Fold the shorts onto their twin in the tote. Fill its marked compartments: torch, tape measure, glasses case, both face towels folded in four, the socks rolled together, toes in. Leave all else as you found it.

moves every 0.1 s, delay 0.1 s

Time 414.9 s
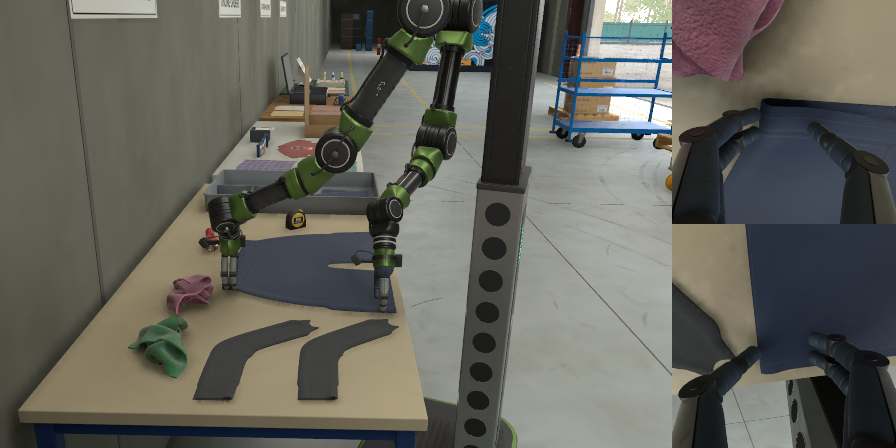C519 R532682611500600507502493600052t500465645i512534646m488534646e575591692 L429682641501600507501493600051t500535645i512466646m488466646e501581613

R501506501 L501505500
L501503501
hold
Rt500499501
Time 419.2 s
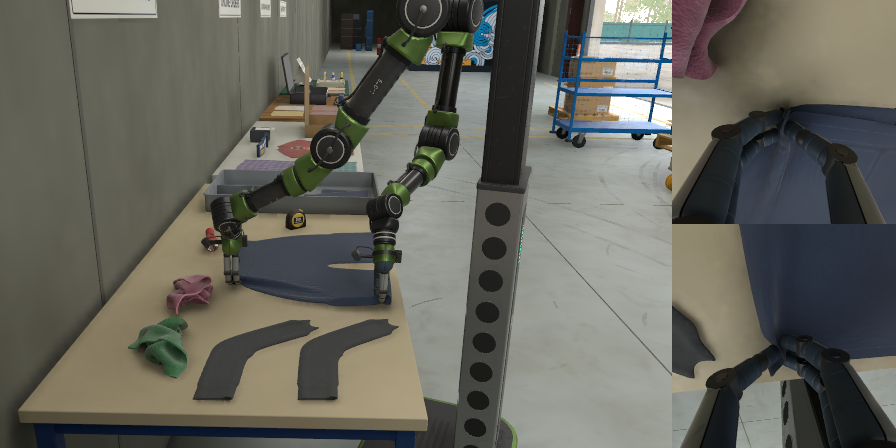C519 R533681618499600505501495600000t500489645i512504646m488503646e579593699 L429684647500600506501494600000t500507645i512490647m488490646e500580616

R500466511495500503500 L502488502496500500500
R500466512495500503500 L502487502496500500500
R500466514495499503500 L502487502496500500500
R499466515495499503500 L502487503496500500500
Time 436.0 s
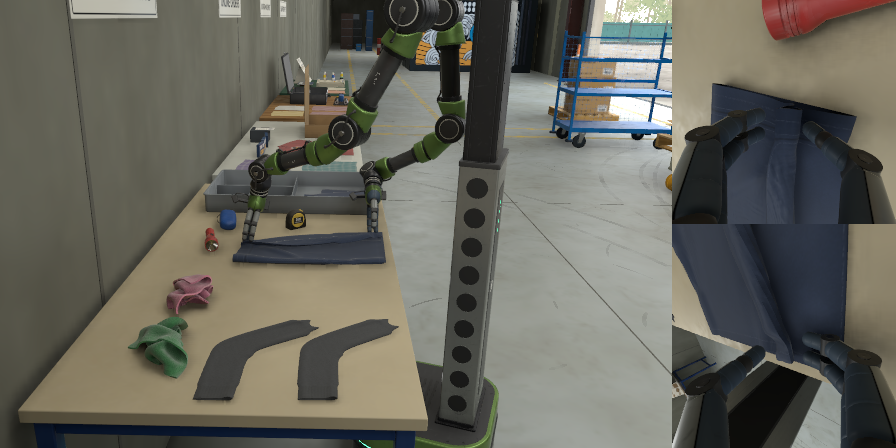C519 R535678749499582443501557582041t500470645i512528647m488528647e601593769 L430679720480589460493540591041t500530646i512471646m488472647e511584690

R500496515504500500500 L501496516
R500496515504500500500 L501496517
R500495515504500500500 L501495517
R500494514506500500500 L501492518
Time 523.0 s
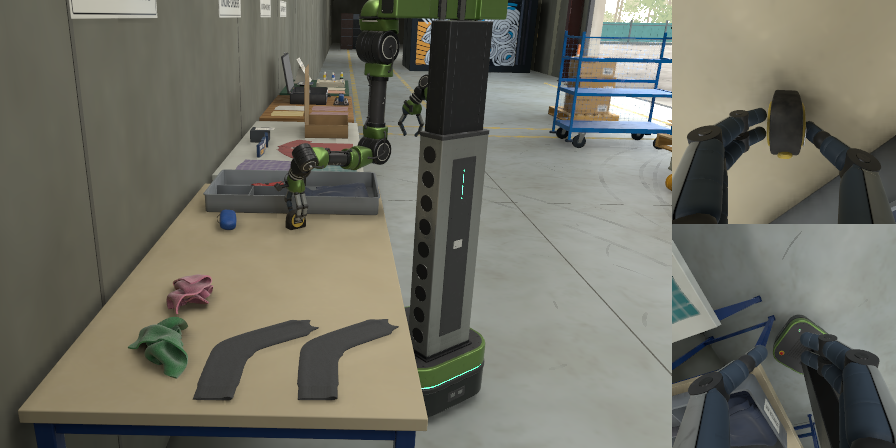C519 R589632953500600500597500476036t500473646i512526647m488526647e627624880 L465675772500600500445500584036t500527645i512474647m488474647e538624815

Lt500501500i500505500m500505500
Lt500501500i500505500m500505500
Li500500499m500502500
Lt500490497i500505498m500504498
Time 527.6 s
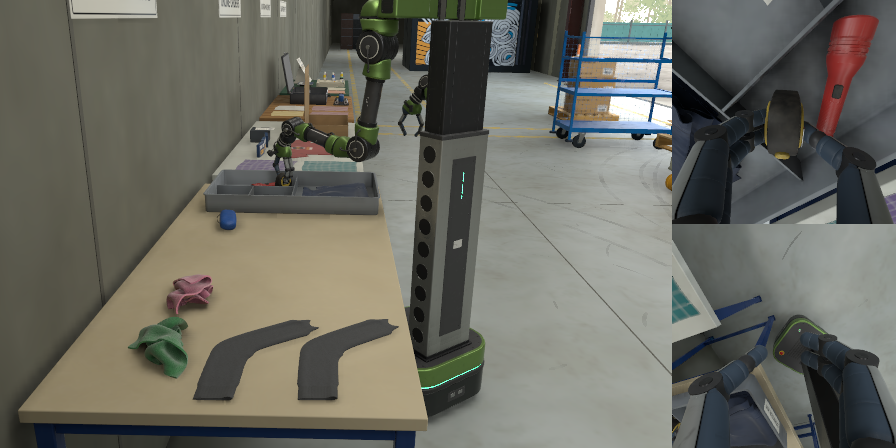C519 R589632953500600500597500476036t500473646i512526647m488526647e627624880 L445671884500600500431500573026t500522645i512478647m488479646e528623822

L501510499
L501506499t500481493m500517493
hold
hold
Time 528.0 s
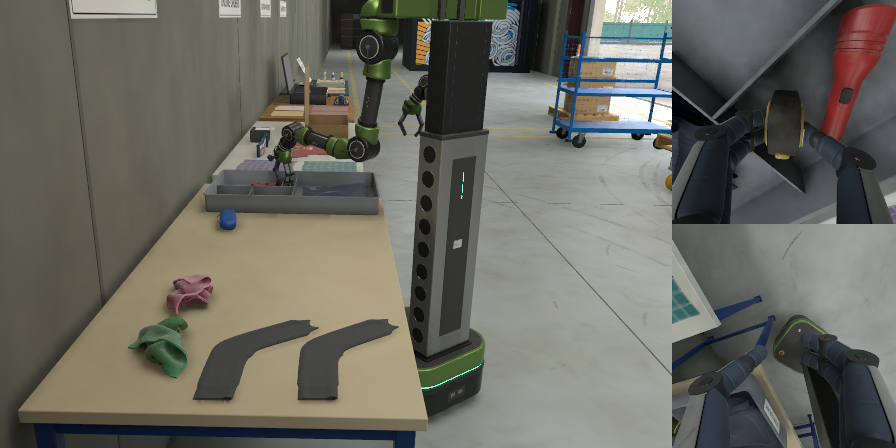C519 R589632953500600500597500476036t500473646i512526647m488526647e627624880 L445674884500600500431500573026t500522645i512479647m488479646e528623822

hold
L501501499t500490497i500509497m500509497
Lt500499500i500501500m500500501
Lt500501500i500498500m500499500
L501501499t500502500i500497500m500497500
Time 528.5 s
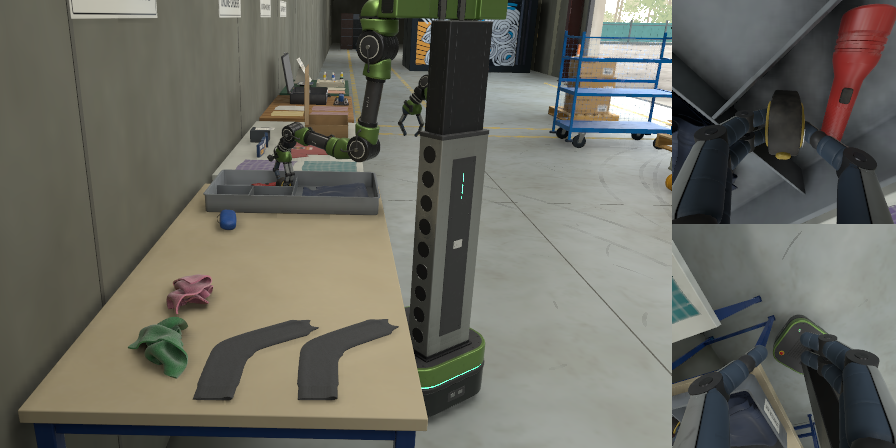C519 R589632953500600500597500476036t500473646i512526647m488526647e627624880 L445675884500600500431500573028t500524645i512478646m488479646e528623822

Lt500503500i500496500m500496500
Lt500508500i500492500m500491500
Lt500508500i500492500m500492500
Lt500505500m500494500
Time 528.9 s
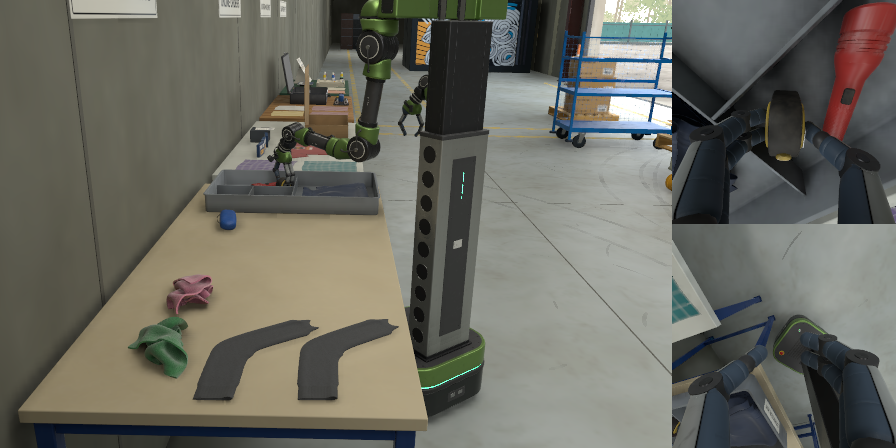C519 R589632953500600500597500476036t500473646i512526647m488526647e627624880 L445675884500600500431500573037t500528645i512474647m488474647e528624822

Lm500497500
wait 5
L500496500
L501490499
L501482499
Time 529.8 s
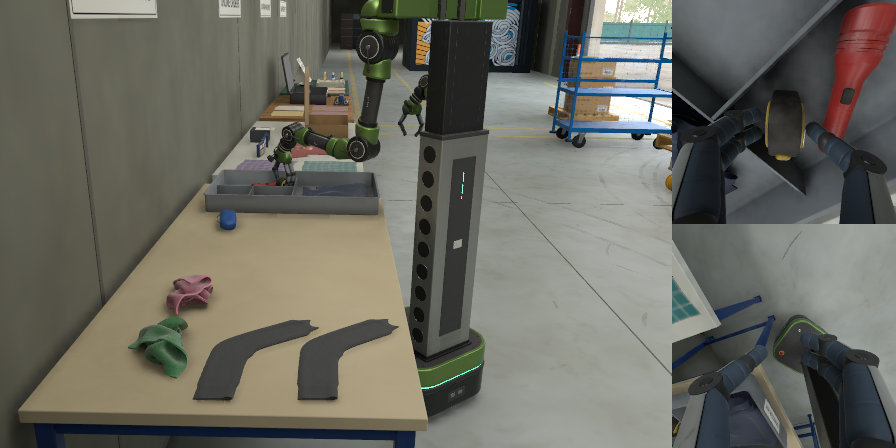C519 R589632953500600500597500476036t500473646i512526647m488526647e627624880 L445675884500600500431500573048t500533645i512468647m488468647e528623822

L501474499
L500467500
L500464500
L501469499
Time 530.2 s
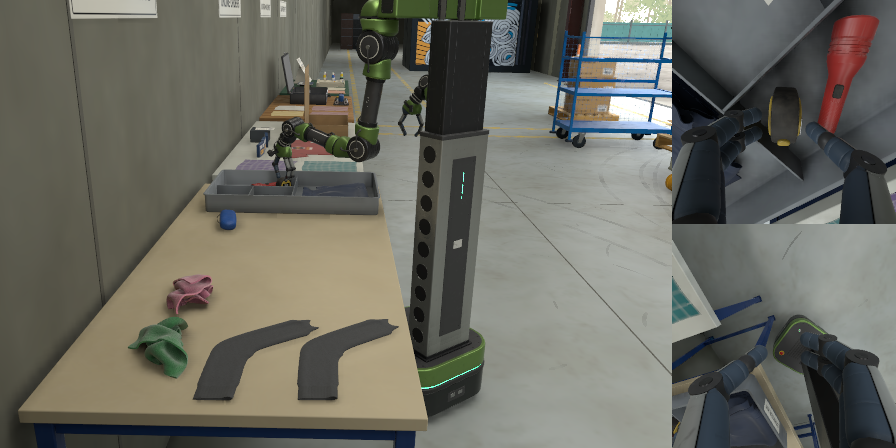C519 R589632953500600500597500476036t500473646i512526647m488526647e627624880 L445668884500600500431500573048t500533645i512468647m488468647e528623822

L501480499
hold
hold
hold
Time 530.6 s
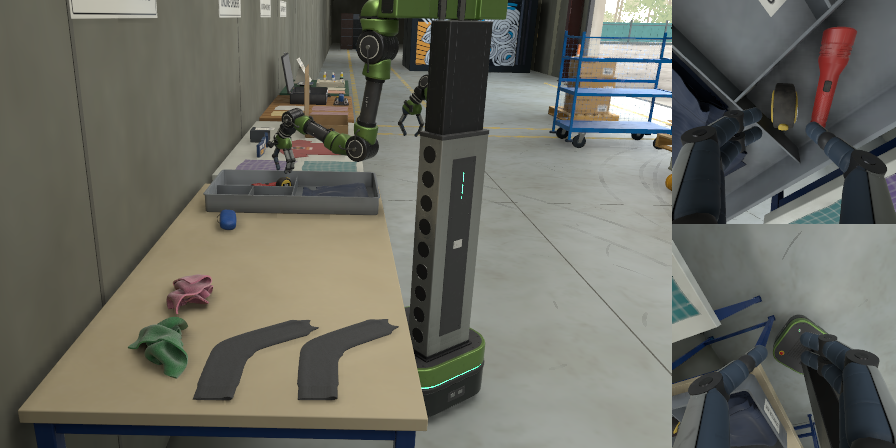C519 R589632953500600500597500476036t500473646i512526647m488526647e627624880 L445660884500600500431500573048t500533645i512468647m488468647e527623823

hold
L492491485500496500500t500509500i500492500m500491500
L484484469500491500500t500517500i500483500m500483500
L476481453500489500500t500520500i500480500m500479500
L473485445500489500500
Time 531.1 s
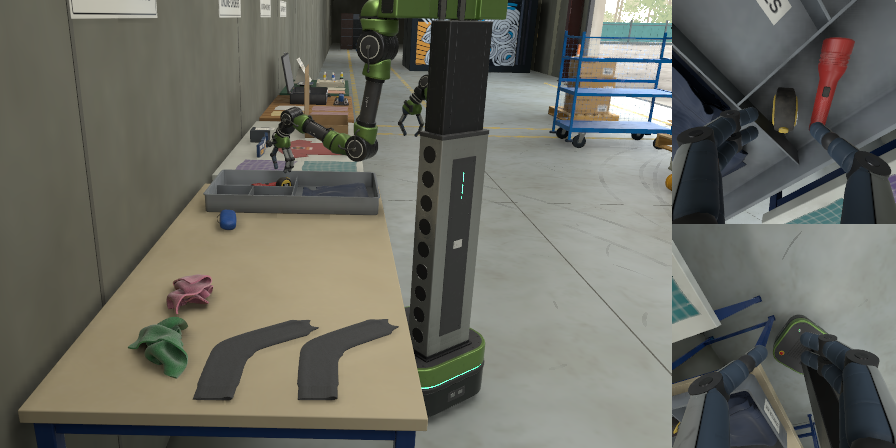C519 R589632953500600500597500476036t500473646i512526647m488526647e627624880 L443658881500600500429500570063t500541645i512461647m488461647e526623823

L471490441500490500500
L471493439500490500500
L473495438499490500500
L475497437499488500500i500499500
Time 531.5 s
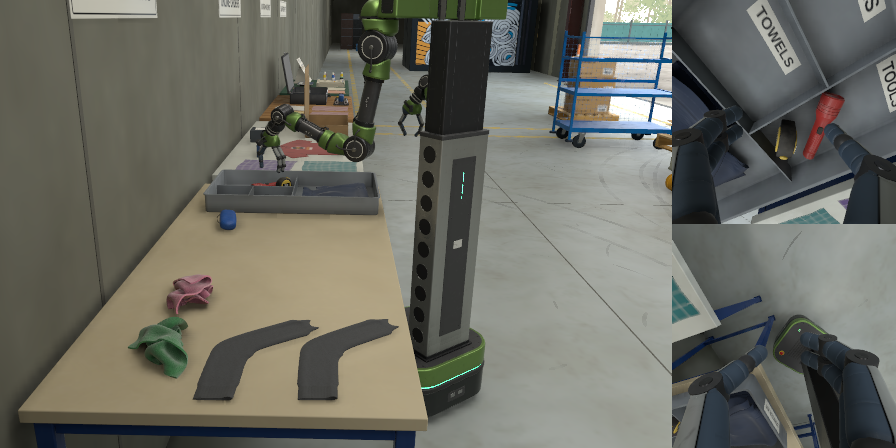C519 R589632953500600500597500476036t500473646i512526647m488526647e627624880 L433654863500600501421500561091t500554645i512447647m488446647e523623821

L478499436499487500500
L479500436500486500500
L480501435500486501500
L481501435499486501500
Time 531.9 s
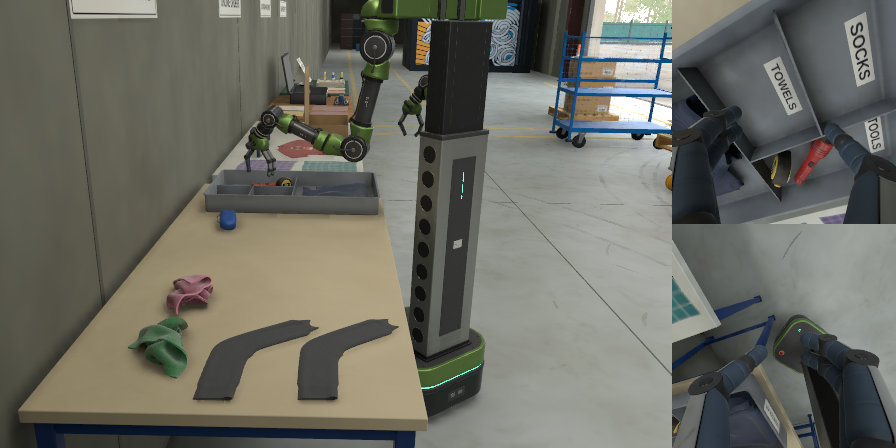C519 R589632953500600500597500476036t500473646i512526647m488526647e627624880 L424653843501600501413500549091t500554645i512446647m488446647e520622818

L482502435499486500500
L483502435499486500500
L483503435499485500500
L484504434499485500500
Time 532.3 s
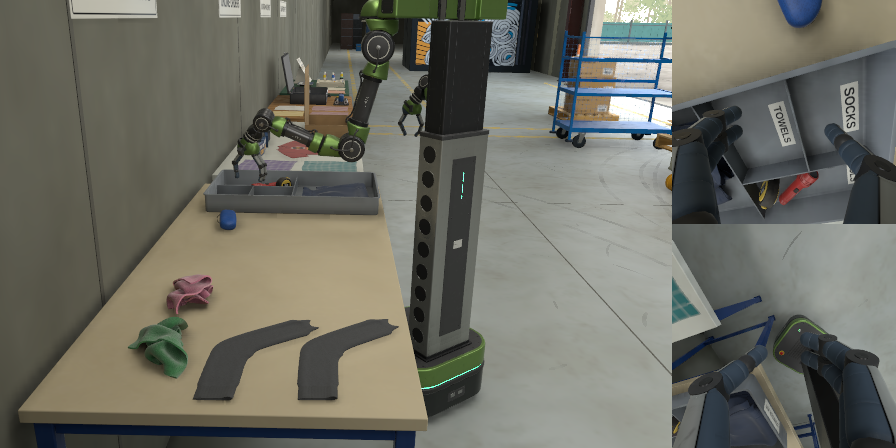C519 R589632953500600500597500476036t500473646i512526647m488526647e627624880 L416654822500600501406500535091t500555645i512446647m488446647e516622815

L484504434499484501500
L485506434500484501500
L485508435500483501500
L485510437500482500500
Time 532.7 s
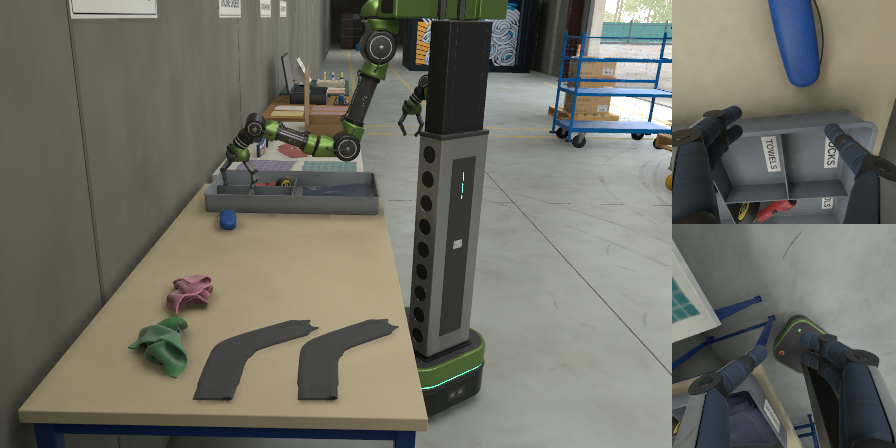C519 R589632953500600500597500476036t500473646i512526647m488526647e627624880 L409656801500600500402500518091t500555645i512446647m488446647e510620811

L488515448499483500500
L490519461499486500500
L494525475499489500500
L496528483499491501500
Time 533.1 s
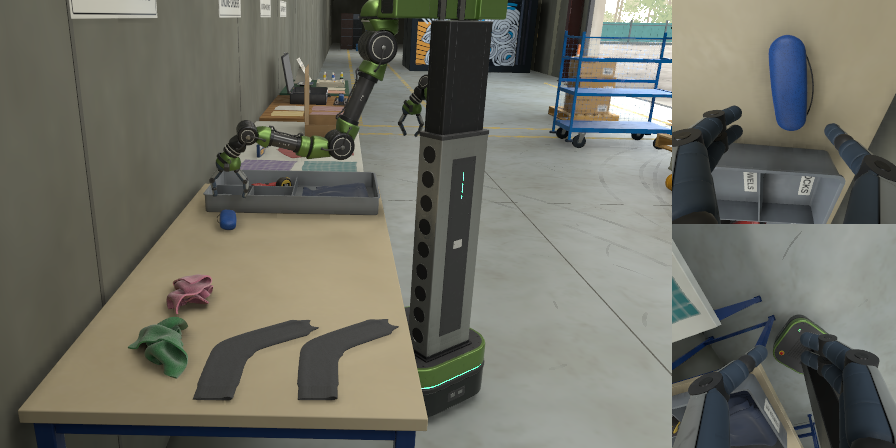C519 R589632953500600500597500476036t500473646i512526647m488526647e627624880 L404661783500600501400500499091t500555645i512446647m488446647e504617806

L499529490499493501500
L500528495
L501526498500497500500
L501524499500499500500
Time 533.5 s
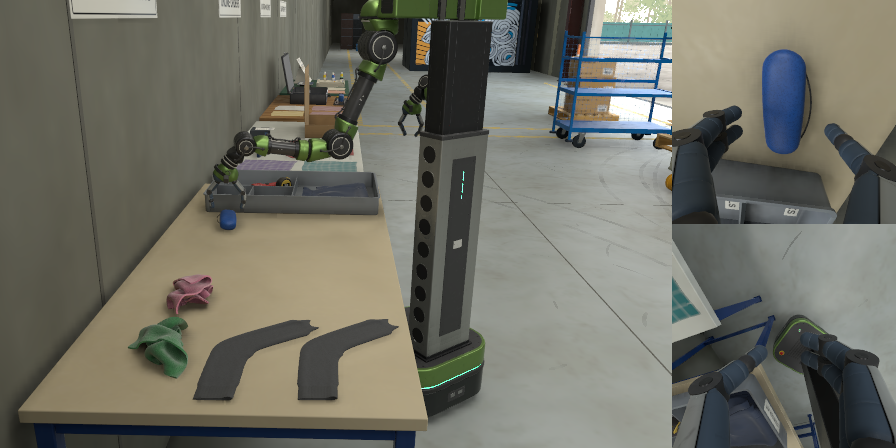C519 R589632953500600500597500476036t500473646i512526647m488526647e627624880 L402670778500600500400500490091t500555645i512446647m488446647e503617805

L501523500
L501521500
L501518500
L501514500
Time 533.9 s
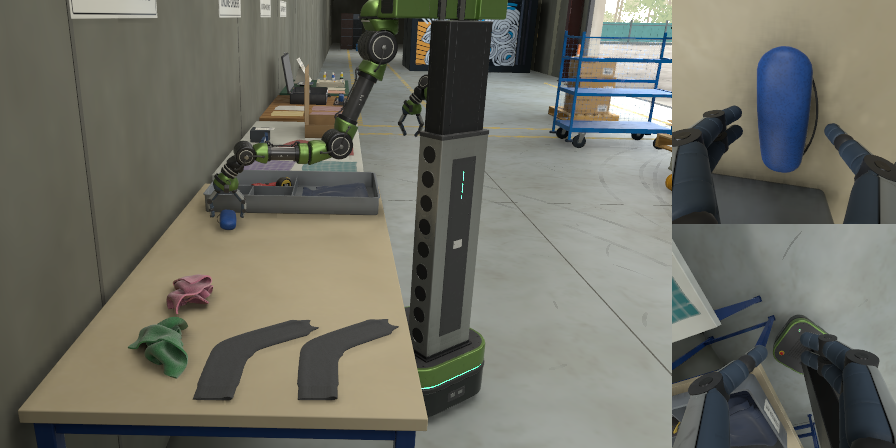C519 R589632953500600500597500476036t500473646i512526647m488526647e627624880 L402678778500600500401500489091t500555645i512446647m488446647e502617805

hold
hold
hold
hold
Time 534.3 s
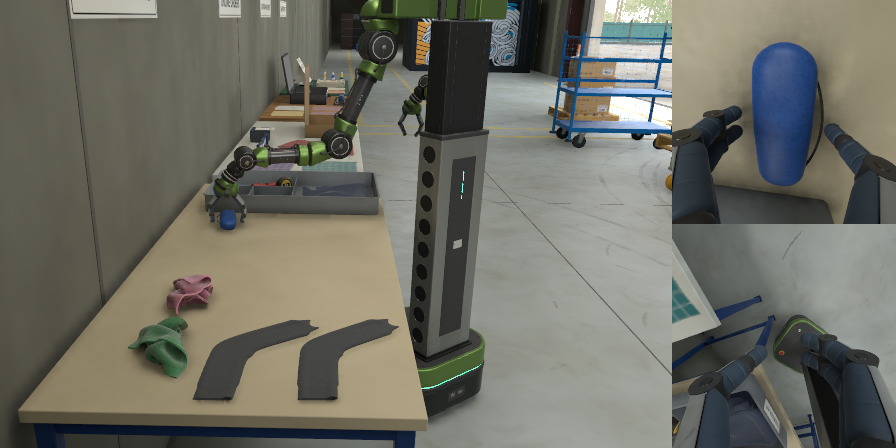C519 R589632953500600500597500476036t500473646i512526647m488526647e627624880 L402682778500600500401500489091t500555645i512446647m488446647e502617805

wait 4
Lt500494500i500504500m500505500
hold
Li500505500m500505500
Lt500495500i500505500m500505500
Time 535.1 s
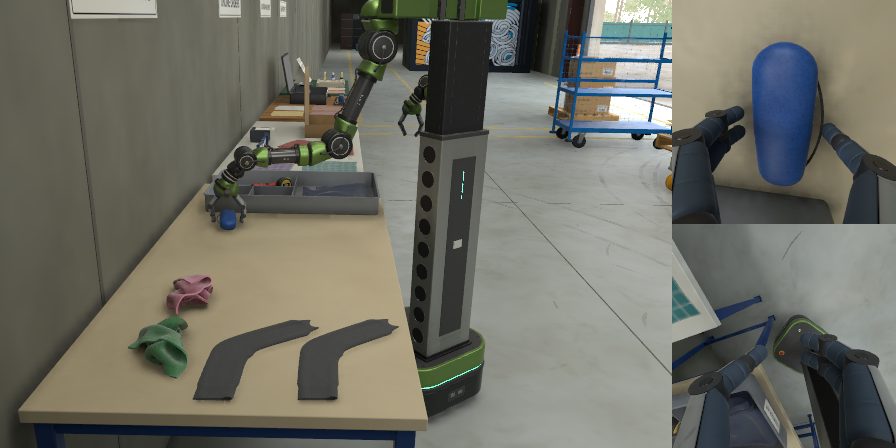C519 R589632953500600500597500476036t500473646i512526647m488526647e627624880 L402682778500600500401500489083t500550645i512449647m488450647e502617805

Lt500495500i500505500m500505500
Lt500495500i500505500m500505500
Lt500495500i500505500m500505500
Lt500495500i500505500m500505500
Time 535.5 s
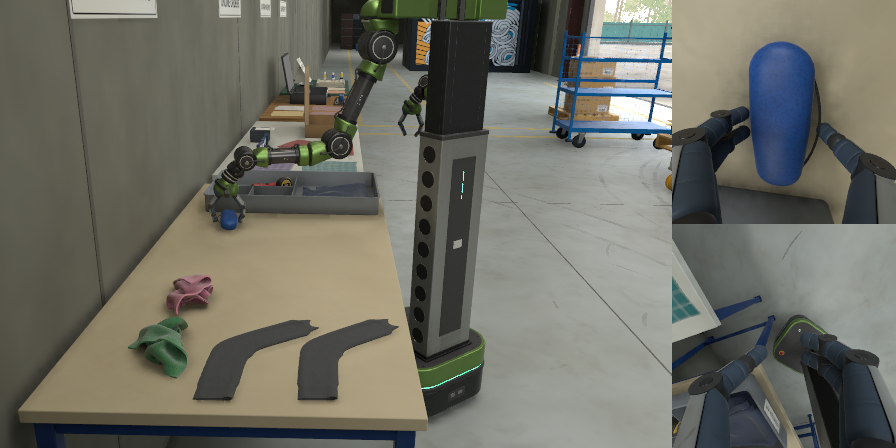C519 R589632953500600500597500476036t500473646i512526647m488526647e627624880 L402682778500600500401500489072t500545645i512455647m488455647e502617805

Lt500495500i500505500m500505500
Lt500501500i500499500m500501500
Lt500493500i500505500m500505500
Lt500484498i500511499m500511499
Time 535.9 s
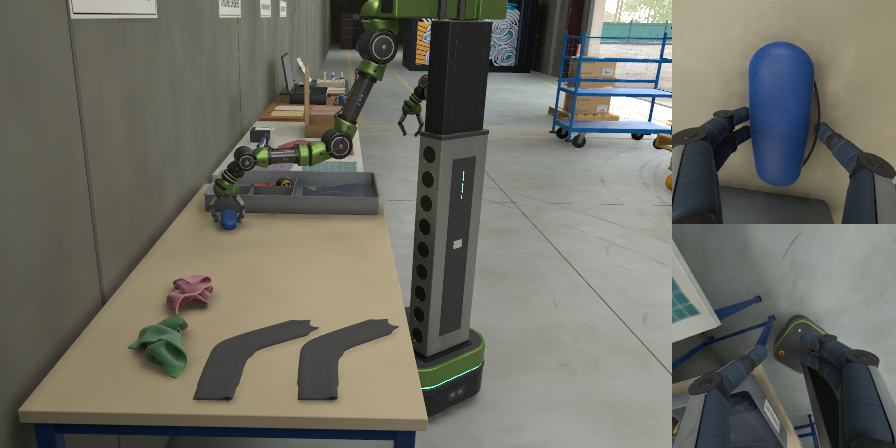C519 R589632953500600500597500476036t500473646i512526647m488526647e627624880 L402682778500600500401500489069t500543645i512457647m488458647e502617805

Lt500478496i500517498m500516498
Lm500516498
Lt500483497i500519497m500520497
Lt500486497i500518497m500519496
